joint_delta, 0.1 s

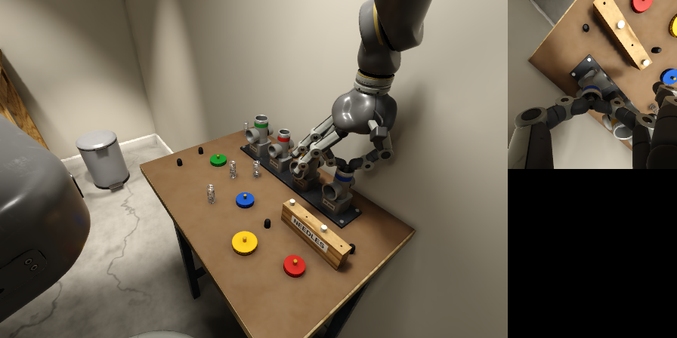R joints 47 51 37 99 -55 50 -121, 600 -194 130, 3 1 -100, -47 88 -1, 4, tips 0 -17 158, 30 105 171, 0 11 160, -30 110 169. Torso joints 886. Camera 118 -279 458, 65 45 -61, 58 -81 3

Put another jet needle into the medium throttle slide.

R500500500500500500500498i500500500r500500500
